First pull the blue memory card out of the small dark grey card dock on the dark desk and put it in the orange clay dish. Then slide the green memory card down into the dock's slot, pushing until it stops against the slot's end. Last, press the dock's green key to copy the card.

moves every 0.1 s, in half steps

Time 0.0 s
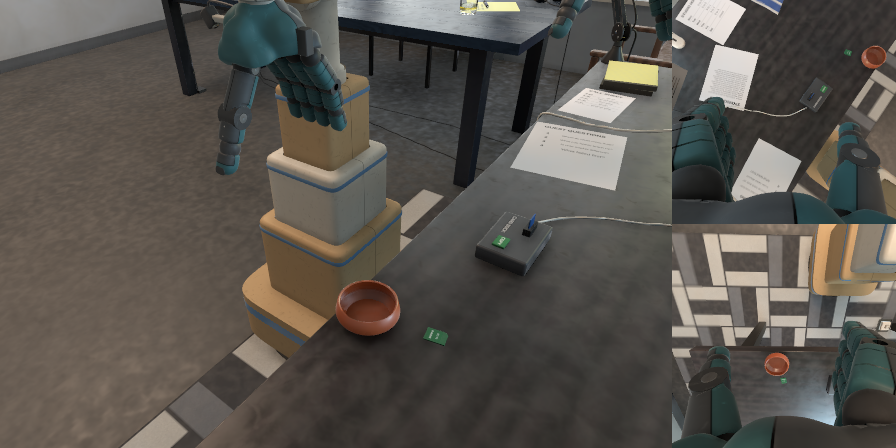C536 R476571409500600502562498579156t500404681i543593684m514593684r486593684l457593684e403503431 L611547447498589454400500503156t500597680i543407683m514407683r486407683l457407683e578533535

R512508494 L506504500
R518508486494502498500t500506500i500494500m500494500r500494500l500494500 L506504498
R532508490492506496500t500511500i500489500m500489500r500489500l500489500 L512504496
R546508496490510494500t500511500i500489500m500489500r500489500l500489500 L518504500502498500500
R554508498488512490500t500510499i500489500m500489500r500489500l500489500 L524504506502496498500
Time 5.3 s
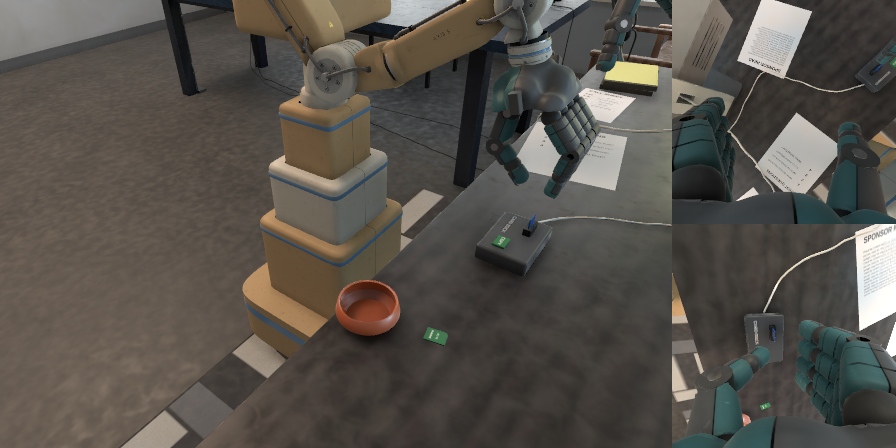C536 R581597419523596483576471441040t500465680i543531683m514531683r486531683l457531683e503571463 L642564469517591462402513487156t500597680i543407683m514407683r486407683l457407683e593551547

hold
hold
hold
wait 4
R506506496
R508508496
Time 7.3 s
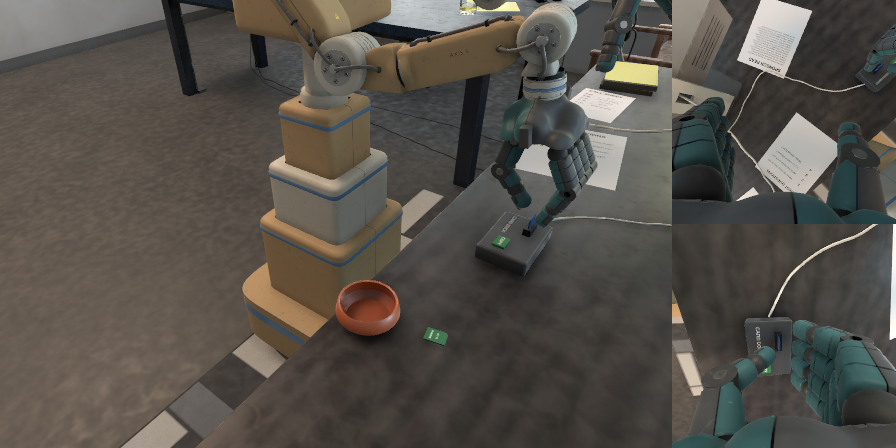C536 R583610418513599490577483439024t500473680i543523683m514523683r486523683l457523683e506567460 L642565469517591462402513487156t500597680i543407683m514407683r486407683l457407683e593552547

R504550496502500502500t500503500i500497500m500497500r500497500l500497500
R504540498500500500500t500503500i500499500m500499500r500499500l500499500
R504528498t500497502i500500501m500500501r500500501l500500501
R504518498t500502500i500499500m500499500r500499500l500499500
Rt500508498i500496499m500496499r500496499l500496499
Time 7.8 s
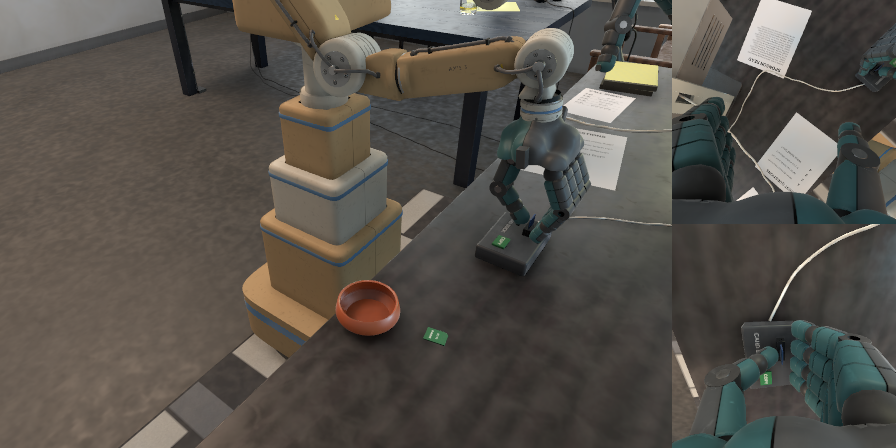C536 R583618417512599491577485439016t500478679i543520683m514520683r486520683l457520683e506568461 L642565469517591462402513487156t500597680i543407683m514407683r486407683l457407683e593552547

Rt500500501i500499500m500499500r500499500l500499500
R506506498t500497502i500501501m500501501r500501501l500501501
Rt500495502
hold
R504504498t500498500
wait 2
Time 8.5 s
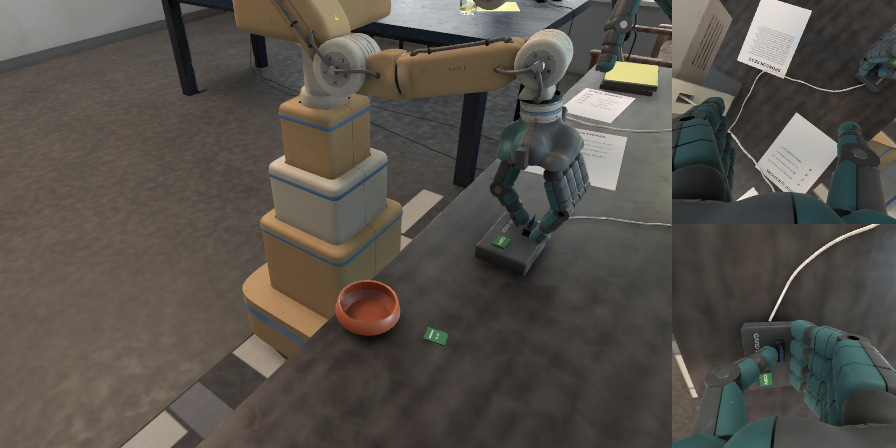C536 R583618417513599491577484439018t500477680i543520684m514520684r486520684l457520684e506568461 L642565469517591462402513487156t500597680i543407683m514407683r486407683l457407683e593551547

hold
R502502498
R502500500
hold
hold
R504504498
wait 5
Rt500505500i500494500m500494500r500494500l500494500
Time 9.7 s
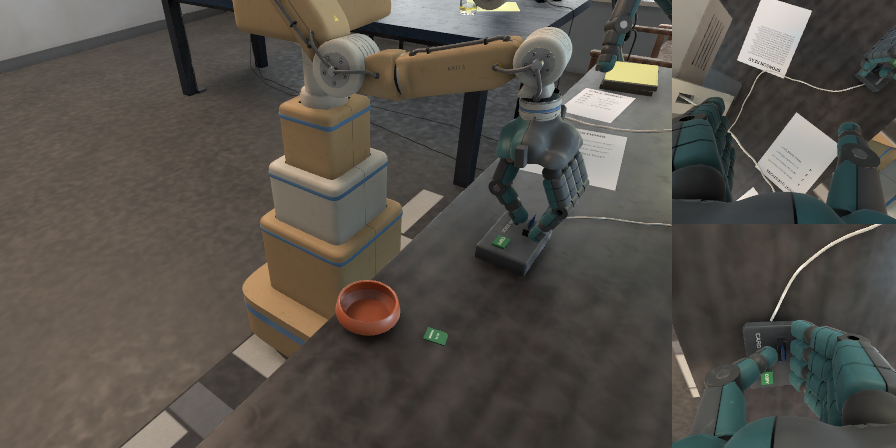C536 R582618418513599491577484439018t500477680i543520684m514520684r486520684l457520684e506568462 L642565469517591462402513487156t500597680i543407683m514407683r486407683l457407683e593551547

hold
Rt500505500i500494500m500494500r500494500l500494500
Rt500505500i500494500m500494500r500494500l500494500
Rt500505500i500494500m500494500r500494500l500494500
Rt500505500i500494500m500494500r500494500l500494500
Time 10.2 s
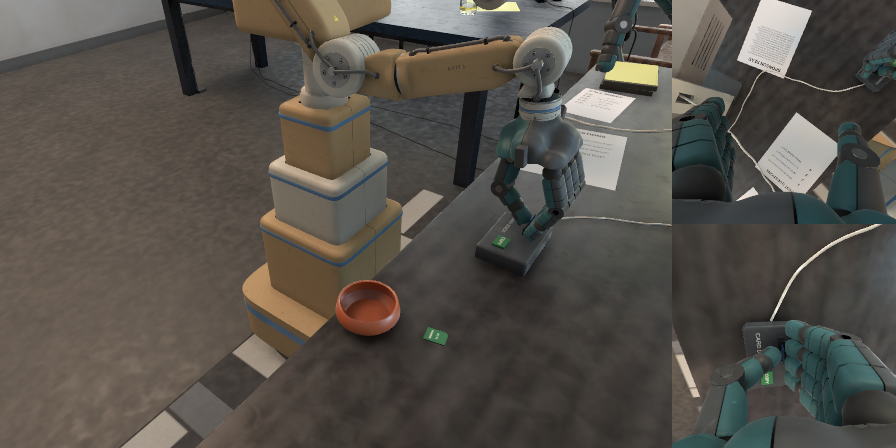C536 R582618418513599491577484439003t500483680i543511684m514511684r486511684l457511684e506568462 L642565469517591462402513487156t500597680i543407683m514407683r486407683l457407683e593551547

Rt500505500
Rt500501500i500499500m500499500r500499500l500499500
Rt500507497i500497498m500497498r500497498l500497498
Rt500514493i500494497m500494497r500494497l500494497
Rt500519490i500491496m500491496r500491496l500491496
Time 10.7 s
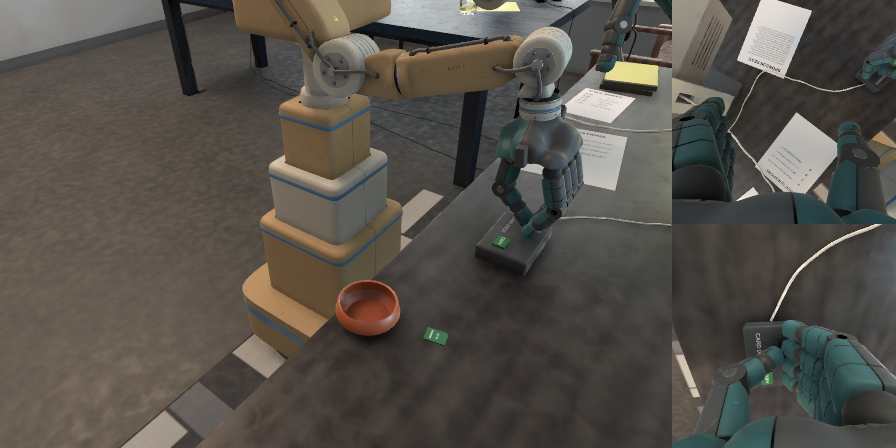C536 R582618418513599491577484439000t500486680i543508683m514508683r486508683l457508683e506568462 L642565469517591462402513487156t500597680i543407683m514407683r486407683l457407683e593551547

hold
hold
hold
R504498498
R504492498
R504486496
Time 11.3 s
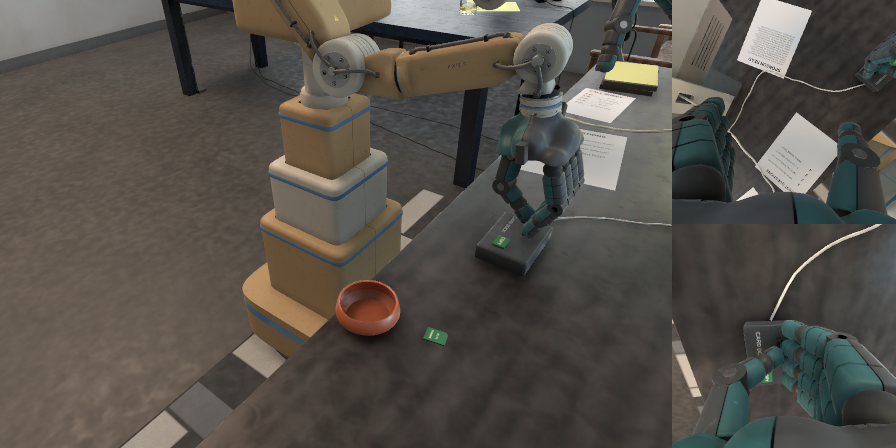C536 R582616418513599491577484439000t500486679i543508683m514508683r486508683l457508683e506568462 L642565469517591462402513487156t500597680i543407683m514407683r486407683l457407683e593551547

R504482496
R500478496496502498500
R496476494490504494500
R486478492484506488500
R478476486482508484500
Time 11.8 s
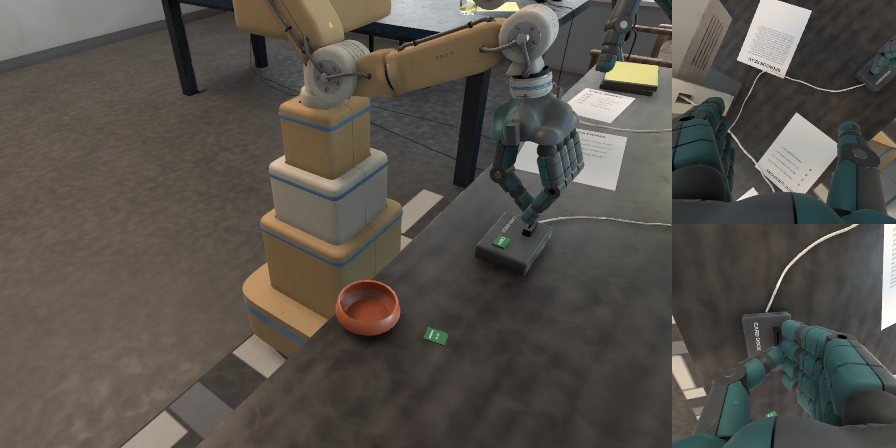C536 R580609417519596481574473438000t500487679i543508683m514508683r486508683l457508683e502572464 L642565469517591462402513487156t500597680i543407683m514407683r486407683l457407683e593551547

R460478476480510482500
R446480466476512480500
R430486458478512478500
R420488452482512480500
R414494450488510482500
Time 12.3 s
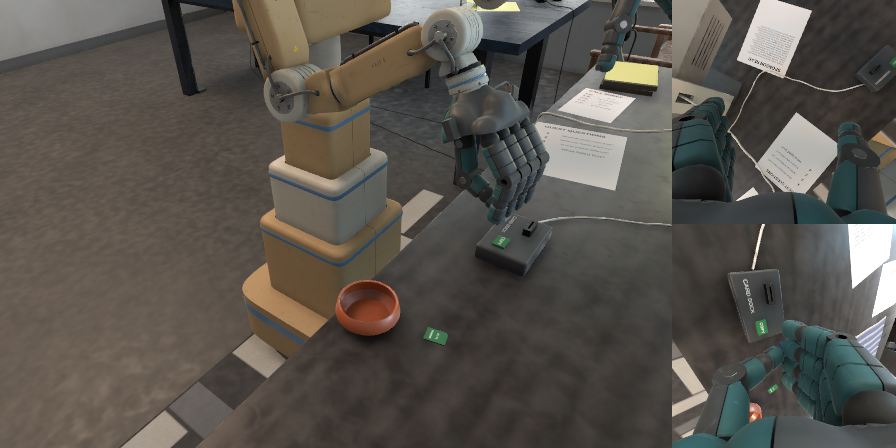C536 R562602406534586461559448438000t500487679i543508683m514508683r486508683l457508683e481583469 L642565469517591462402513487156t500597680i543407683m514407683r486407683l457407683e593551547

R414500448492510486500
R416504448496510490500
R418506448502510492500
R418508448506510496500
R418512448508510500500
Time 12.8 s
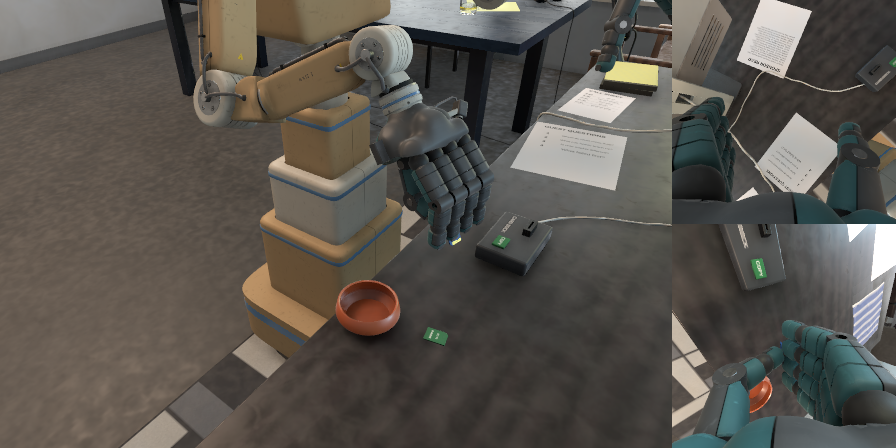C536 R538603392537583458548444433000t500487679i543508683m514508683r486508683l457508683e451580457 L642565469517591462402513487156t500597680i543407683m514407683r486407683l457407683e593551547

R418514448508512504500
R420516450510514506500
R426520452508516508500
R434524456506516510500
R446526464504514510500
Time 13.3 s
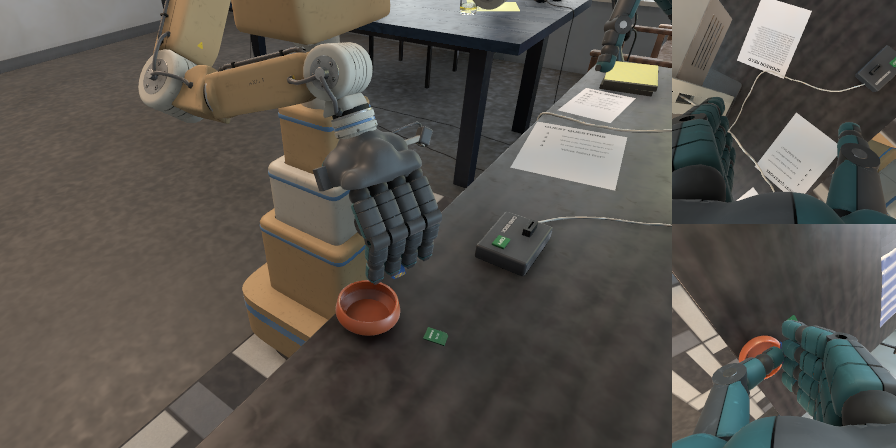C536 R516608379526588460542453422000t500487679i543508683m514508683r486508683l457508683e433569445 L642565469517591462402513487156t500597680i543407683m514407683r486407683l457407683e593551547

R458526472502514508500
R474526480500512508500
R486526488500510506500
R496516494
hold
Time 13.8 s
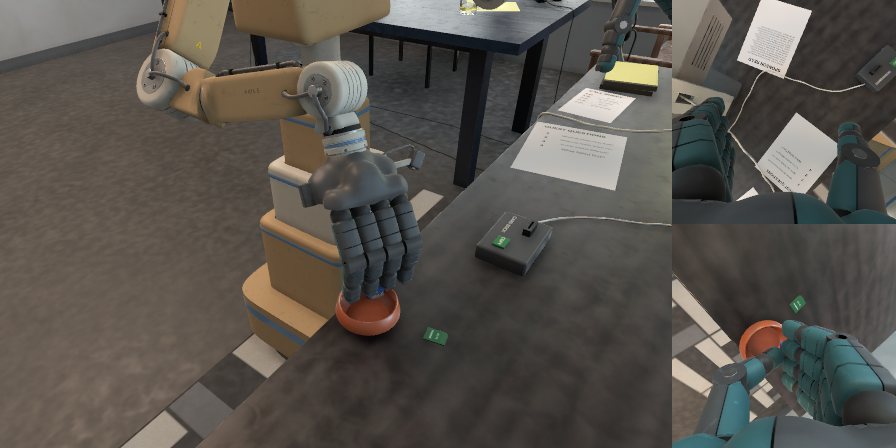C536 R510613376519589460537455419000t500487679i543508683m514508683r486508683l457508683e433569445 L642565469517591462402513487156t500597680i543407683m514407683r486407683l457407683e593551547

hold
hold
hold
hold
R504502496
hold
hold
R502502498
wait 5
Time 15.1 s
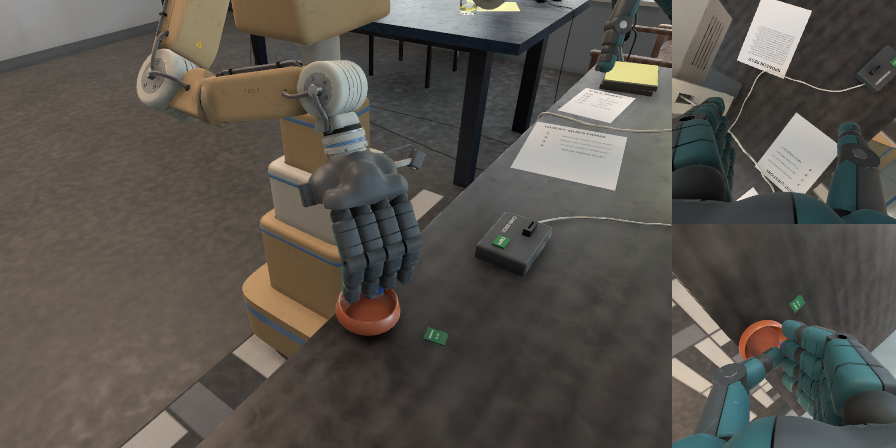C536 R510613375519589459537455419000t500487679i543508683m514508683r486508683l457508683e433569445 L642565469517591462402513487156t500597680i543407683m514407683r486407683l457407683e593551547

R498508500
R494516500
R494522500498502500500
R496524500
R498524500
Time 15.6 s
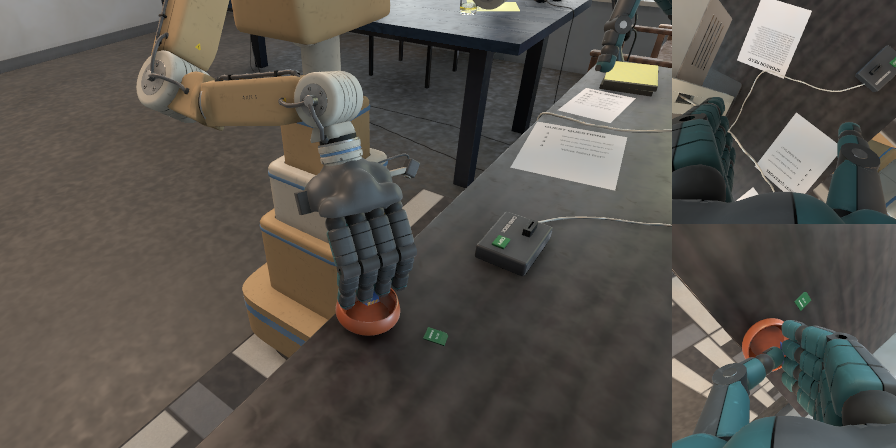C536 R509617376519589459537455419000t500487679i543508683m514508683r486508683l457508683e432570447 L642565469517591462402513487156t500597680i543407683m514407683r486407683l457407683e593551547

R500520500
R502516500
R502514498
hold
hold
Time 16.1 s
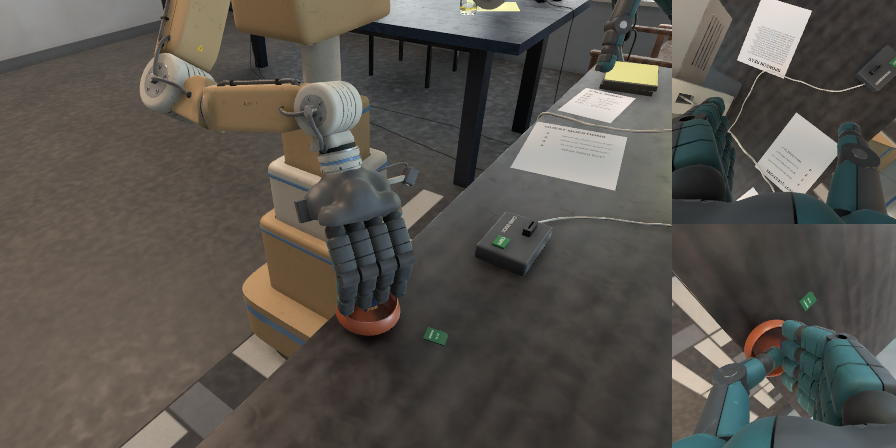C536 R508620376519589459537455419000t500487679i543508683m514508683r486508683l457508683e432571449 L642565469517591462402513487156t500597680i543407683m514407683r486407683l457407683e593551547

hold
Rt500509496i500496498m500496498r500496498l500496498
Rt500500501i500501500m500501500r500501500l500501500
Rt500499500
Rt500499500i500501500m500501500r500501500l500501500
Rt500498500i500502500m500502500r500502500l500502500
Rt500497500i500503500m500503500r500503500l500503500
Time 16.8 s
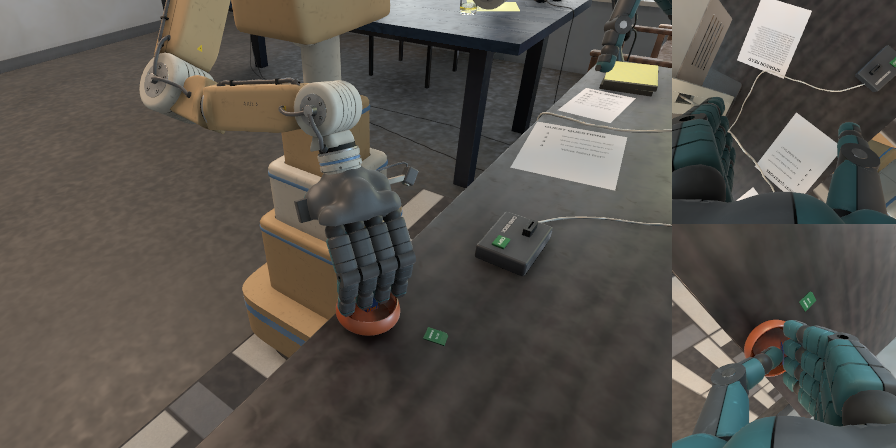C536 R508620376519589459537455419000t500484680i543510684m514510684r486510684l457510684e432571449 L642565469517591462402513487156t500597680i543407683m514407683r486407683l457407683e593551547

Rt500493500i500507500m500508500r500508500l500507500
Rt500494500i500507500l500507500
Rt500497500
hold
hold
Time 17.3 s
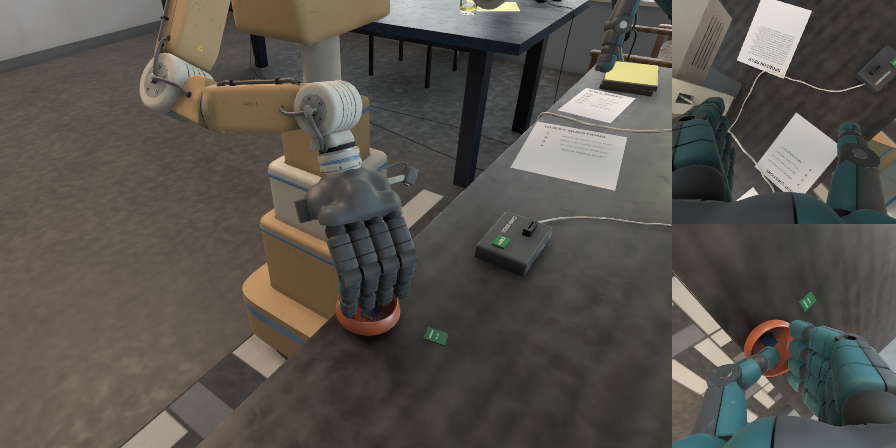C536 R508620376519589459537455419013t500479680i543517684m514517684r486517684l457517684e432571449 L642565469517591462402513487156t500597680i543407683m514407683r486407683l457407683e593551547

hold
R506490496t500498500i500502500m500502500r500502500l500502500
R510476494500502500500t500496500i500504500m500504500r500504500l500504500
R522470488506514498500i500504500m500504500r500504500l500504500
R534472482514528492500
